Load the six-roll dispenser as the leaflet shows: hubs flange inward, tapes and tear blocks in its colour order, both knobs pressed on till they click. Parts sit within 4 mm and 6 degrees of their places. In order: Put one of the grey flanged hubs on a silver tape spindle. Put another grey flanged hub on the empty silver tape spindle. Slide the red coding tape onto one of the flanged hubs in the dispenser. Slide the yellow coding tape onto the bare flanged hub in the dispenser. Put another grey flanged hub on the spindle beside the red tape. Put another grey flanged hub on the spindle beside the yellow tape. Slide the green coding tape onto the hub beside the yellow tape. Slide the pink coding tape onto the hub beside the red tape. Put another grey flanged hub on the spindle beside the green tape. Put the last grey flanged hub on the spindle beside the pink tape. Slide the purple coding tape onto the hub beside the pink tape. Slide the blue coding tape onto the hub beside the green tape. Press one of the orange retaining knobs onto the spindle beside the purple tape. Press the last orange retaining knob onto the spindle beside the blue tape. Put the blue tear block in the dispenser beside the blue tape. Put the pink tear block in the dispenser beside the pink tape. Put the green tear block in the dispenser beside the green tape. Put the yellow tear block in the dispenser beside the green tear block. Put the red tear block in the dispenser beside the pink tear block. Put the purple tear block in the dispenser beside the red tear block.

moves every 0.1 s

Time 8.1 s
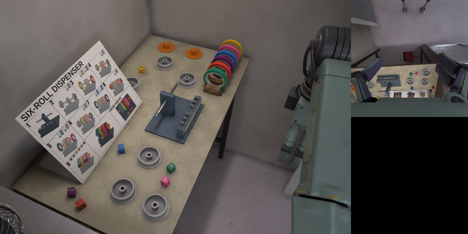C548 R566629347500600500452500412120e549612270

hold
R500497500
R500490500e500491500
R500484500e500483500
R500482500e499480499
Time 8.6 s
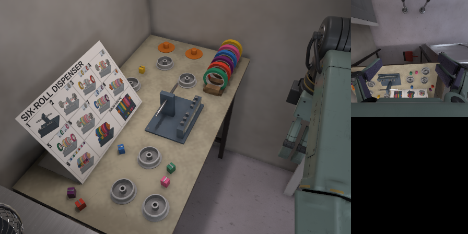C548 R566625347500600500452500412120e549608270

R500487500e500486499
hold
hold
hold
B501498499
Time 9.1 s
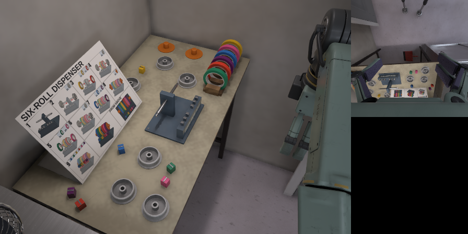C548 R566621347500600500452500412120e549604270

B505494497
B509488494
B514482491
B518477489
B521472486
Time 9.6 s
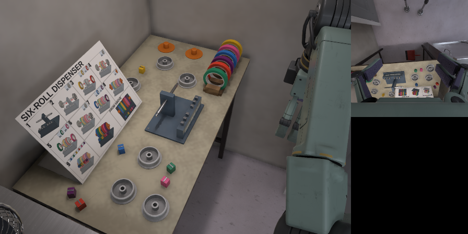C548 R566621360500600500450500414120e548604281

B524467484
B527463481
B530461480
B531459479
B532457479
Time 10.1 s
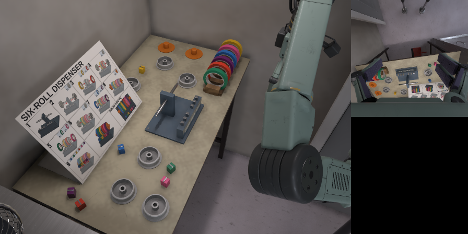C548 R569621392500600500444500417120e545604313

B533456478
B534455478
B532457479
B531459480
B529462480
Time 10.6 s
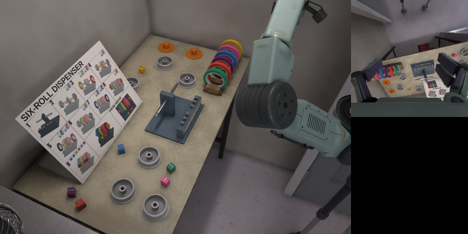C548 R576621428500600500437500422120e545604351

B527464481
B524467484
B521471486
B518476488
B514482491
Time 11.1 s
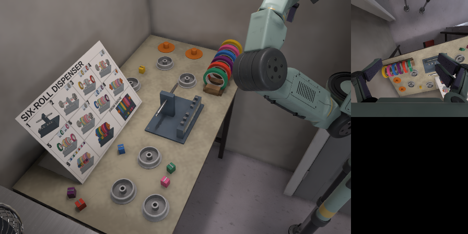C548 R582621452500600500433500426120e548604379

B510488494
B506493496
hold
hold
hold
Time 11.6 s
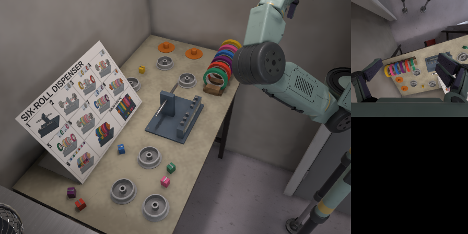C548 R583621456500600500433500426120e548604385

R490510505499496498475
R479521512499492495500
R470530517499489493500
R467533518499487492500e488519499
R466535519498486492500e489519500
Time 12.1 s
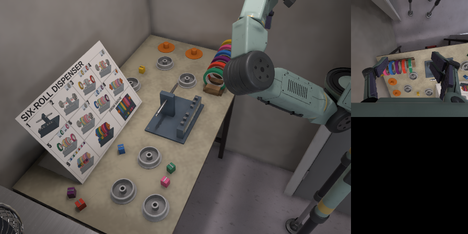C548 R572632462509600498444504417098e544611385

R465535519498485492500e489520502
R465535520498485492500e488521504
R465534520499486492500e489521505
R466534520499486492500e489522506
R466535519499485492500e490522508
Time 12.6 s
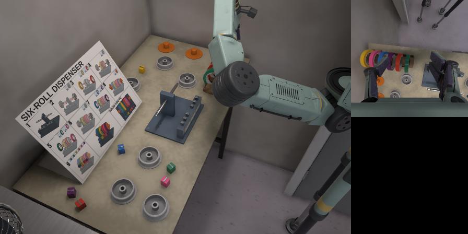C548 R552653473527596499471507405095e538622388

R465535520499485492500e490523511
R465535520499485492500e491523512
R464535520498485492500e492522514
R465534520498485492500e493522515
R465535520499485492500e493523518
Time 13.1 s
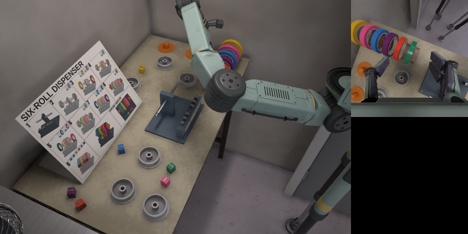C548 R533671483542591505499506400095e533635395

R465535520499486492500
R466534520499486492500
R465534520499486492500
R468533519499487493500
R472531516498488495500
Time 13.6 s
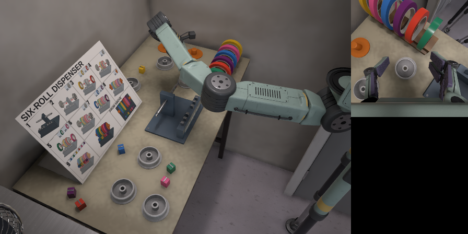C548 R516689493553584514523501403095e531647407

R482527511499492497500
R491524506
R497514502
hold
hold
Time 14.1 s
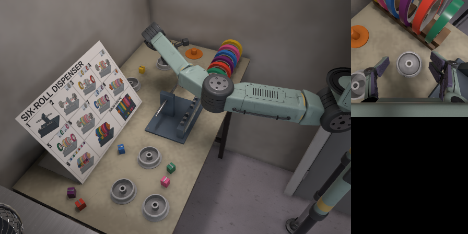C548 R512697495554583516528500404095e531653412

hold
R500500500
hold
R500506500
R499517501500499500500
R499524501
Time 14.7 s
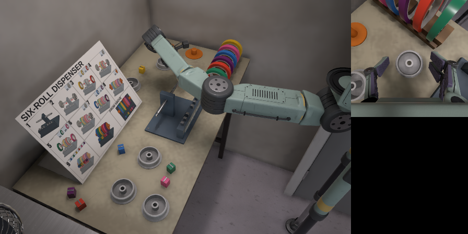C548 R512700495553583516529500404095e531654411

R500524501
R500516500
R500507500
hold
hold
R500500500500500500460
